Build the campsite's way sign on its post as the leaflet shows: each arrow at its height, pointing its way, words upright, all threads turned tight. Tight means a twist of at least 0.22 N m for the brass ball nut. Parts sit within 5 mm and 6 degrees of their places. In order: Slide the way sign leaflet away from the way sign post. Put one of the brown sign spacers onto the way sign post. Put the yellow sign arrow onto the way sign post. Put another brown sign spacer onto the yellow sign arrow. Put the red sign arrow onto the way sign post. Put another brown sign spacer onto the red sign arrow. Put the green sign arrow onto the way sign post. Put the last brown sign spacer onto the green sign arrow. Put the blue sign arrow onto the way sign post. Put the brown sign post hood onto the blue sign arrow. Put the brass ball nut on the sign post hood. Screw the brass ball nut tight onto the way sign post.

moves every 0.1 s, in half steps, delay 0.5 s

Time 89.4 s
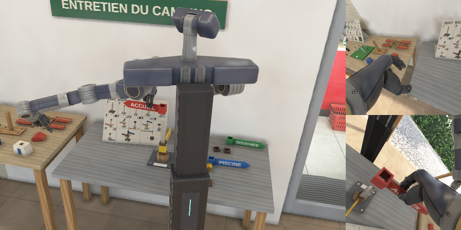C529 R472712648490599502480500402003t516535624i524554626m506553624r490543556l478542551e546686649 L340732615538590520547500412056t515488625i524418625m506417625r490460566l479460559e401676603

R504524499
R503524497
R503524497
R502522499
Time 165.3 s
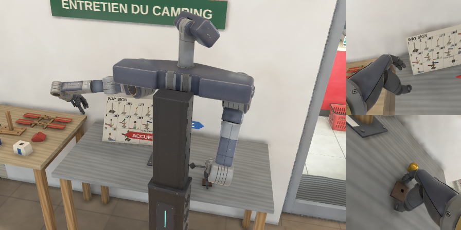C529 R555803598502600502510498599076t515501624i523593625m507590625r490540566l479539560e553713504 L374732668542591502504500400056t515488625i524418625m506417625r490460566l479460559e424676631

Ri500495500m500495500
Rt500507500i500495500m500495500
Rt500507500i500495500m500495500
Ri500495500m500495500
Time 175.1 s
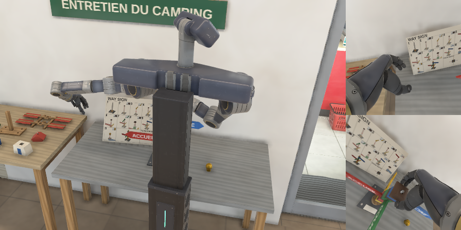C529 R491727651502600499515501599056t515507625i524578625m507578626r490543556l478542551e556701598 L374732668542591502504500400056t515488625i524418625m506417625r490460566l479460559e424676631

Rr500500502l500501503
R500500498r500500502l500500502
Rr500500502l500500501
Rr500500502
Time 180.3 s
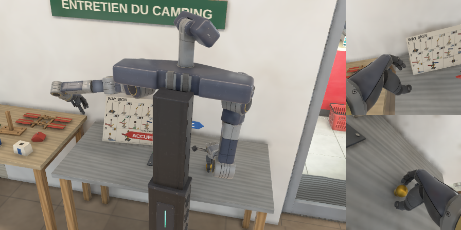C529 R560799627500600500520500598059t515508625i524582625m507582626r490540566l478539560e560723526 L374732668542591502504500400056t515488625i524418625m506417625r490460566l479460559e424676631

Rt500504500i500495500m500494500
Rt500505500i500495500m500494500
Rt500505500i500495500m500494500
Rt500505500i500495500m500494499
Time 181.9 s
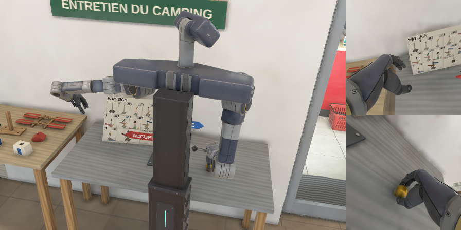C529 R560799627500600500520500598030t515521624i523567625m506565625r490540563l479539557e560723526 L374732668542591502504500400056t515488625i524418625m506417625r490460566l479460559e424676631

R502436500500498500500
R505418505500494500500
R507414520498484500500t500511498i499495499r499501499l500501498
R510420535498472500500t500512498m500494498r499501499
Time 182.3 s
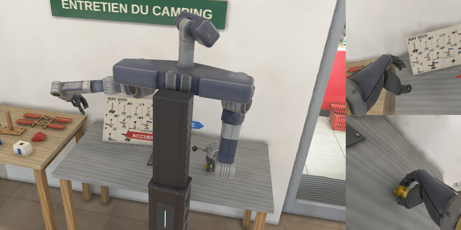C529 R560798627500600500520500598030t515521624i524566625m506564626r490540560l479540554e560723526 L374732668542591502504500400056t515488625i524418625m506417625r490460566l479460559e424676631

R514432544498466500500i499494499
R516442547496466499500r500501499
R515446549496464499500i499494498
R515446549498464500500r500501499
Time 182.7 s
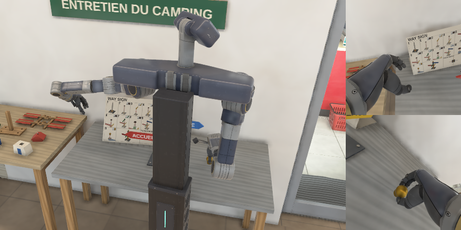C529 R560784628500600500516500599029t515521624i524566625m506564626r490541558l479541553e558723524 L374732668542591502504500400056t515488625i524418625m506417625r490460566l479460559e424676631

R516448547498464500500
R516448545498466500500
R516446547499466498500
R514448546499464498500
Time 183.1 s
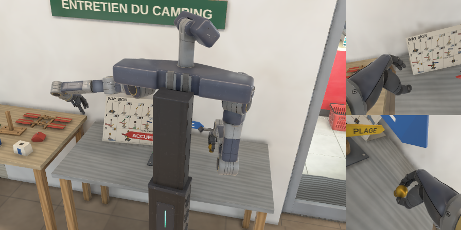C529 R563770638501600498492502600029t515521624i524566626m506564626r490542556l478542551e565725534 L374732668542591502504500400056t515488625i524418625m506417625r490460566l479460559e424676631

R514448546498464500500e555472579
R514448546498466500500e553466579
R516448547499466498500
R514448546500464498500
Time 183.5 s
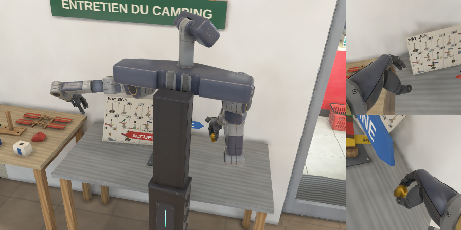C529 R566759649503600497465504594028t515521624i524566625m506564626r490543556l478542551e575725550 L374732668542591502504500400056t515488625i524418625m506417625r490460566l479460559e424676631

R514446544500464498500
R508446543500464498500
R499448539500466498500
R490452533500466500500
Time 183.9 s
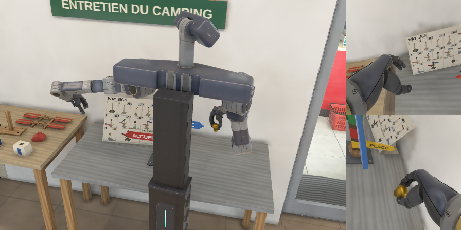C529 R569748660506600496441507581028t515521624i524566625m506564626r490543556l478542551e586719567 L374732668542591502504500400056t515488625i524418625m506417625r490460566l479460559e424676631

R479454526500464500500
R469456519500464500500
R454460512500466500500
R439462504500466502500
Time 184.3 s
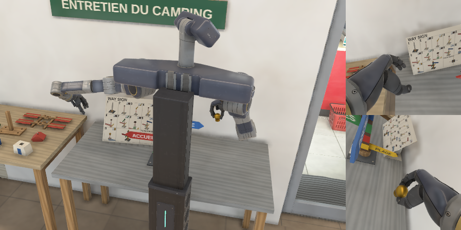C529 R571736670509600498422508562028t515521624i524566625m506564626r490543556l478542551e593709583 L374732668542591502504500400056t515488625i524418625m506417625r490460566l479460559e424676631

R421466494500466502500t502512498
R411470485501466502500
R404474479501470504500
R403478475499472504500
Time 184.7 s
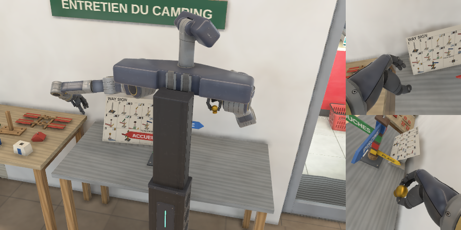C529 R565727676509600500408509539028t515521624i524566625m506564626r490543556l478542551e594698595 L374732668542591502504500400056t515488625i524418625m506417625r490460566l479460559e424676631

R404480473499474504500
R404482473499474504500
R404482473497474503500
R402482472497474503500
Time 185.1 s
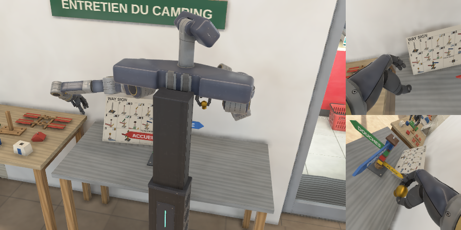C529 R547720675508600502401507514028t515522624i524566625m506564626r490543556l478542551e587692602 L374732668542591502504500400056t515488625i524418625m506417625r490460566l479460559e424676631

R402482472499474504500
R404480473499476504500
R406482473497476503500
R411484475499476504500
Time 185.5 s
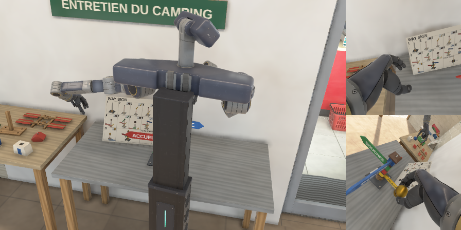C529 R525717669505600503400505494028t516522624i524566625m506564626r490543556l478542551e578689606 L374732668542591502504500400056t515488625i524418625m506417625r490460566l479460559e424676631

R425492478499480504500
R441500482499484504500
R464506487500490502500
R483512492t500511498
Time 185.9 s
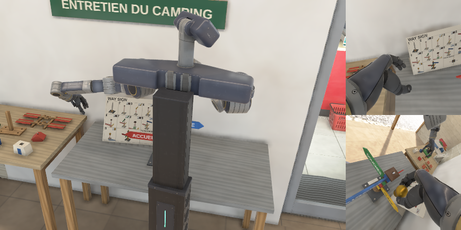C529 R503713664502600501403502475028t516522624i524566625m506564626r490543556l478542551e565684610 L374732668542591502504500400056t515488625i524418625m506417625r490460566l479460559e424676631

R497508495
hold
hold
hold
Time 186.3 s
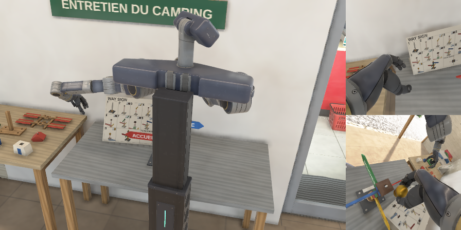C529 R488712660500600500408500461028t516522624i524566625m506564626r490543556l478542551e553677611 L374732668542591502504500400056t515488625i524418625m506417625r490460566l479460559e424676631

R501498496
R501498496500498500500
hold
hold
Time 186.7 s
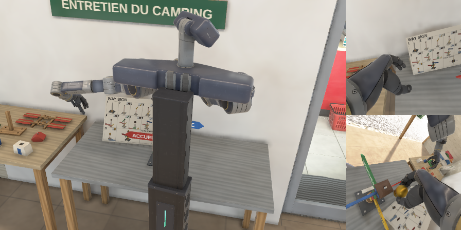C529 R486714660500600500408500460028t515522624i524566625m506564626r490543556l478542551e551677611 L374732668542591502504500400056t515488625i524418625m506417625r490460566l479460559e425676631

hold
hold
hold
R508500483501500502500e516514500
R514500468501500504500
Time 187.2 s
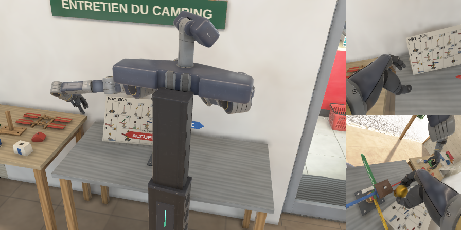C529 R486714660500600500409500460028t515522624i524566625m506564626r490543556l478542551e550676611 L374732668542591502504500400056t515488625i524418625m506417625r490460566l479460559e424676631

R516504459501500506500
R516506459498500508500
R515510464499500506500
R510510476
R503508486500500502500
R501506494
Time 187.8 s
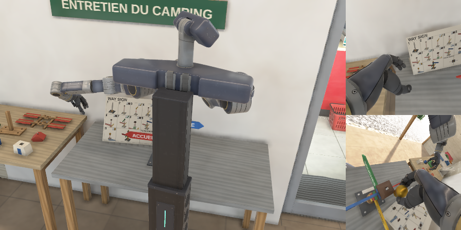C529 R487714657499600501409499460028t515522624i524566625m506564626r490543556l478542551e554680610 L374732668543590502504500400056t515488625i524418625m506417625r490460566l479460559e424676631

R502504499
R502504499
R503504497
R501504494
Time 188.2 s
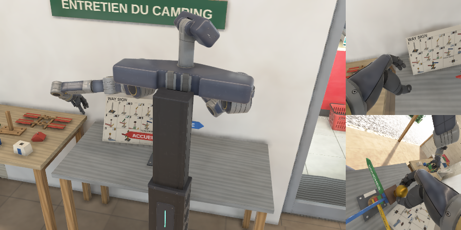C529 R490717650494600500409495460028t515522624i524566625m506564626r490543556l478542551e560689607 L374732668542591502504500400056t515488625i524418625m506417625r490460566l479460559e424676631

R501502496
hold
hold
R503500497500510500500
